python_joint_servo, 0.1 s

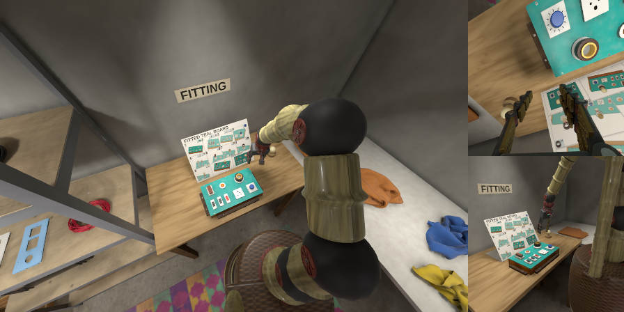R joints -1 5 38 100 2 21 1, 586 14 142, 26 2 -97, 2 100 2, 63. Torso joints 267. Base. Camera 47 185 914, 59 -5 -80, -8 -100 0
arm.servo_j([-0.020, 0.095, 0.659, 1.753, 0.030, 0.375, 0.012])
arm.gripper.move(0.063)
torso.move(0.267)
base.move(0.000, 0.000, 0.000)

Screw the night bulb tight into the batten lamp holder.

arm.servo_j([0.021, 0.089, 0.681, 1.752, 0.000, 0.269, -0.125])
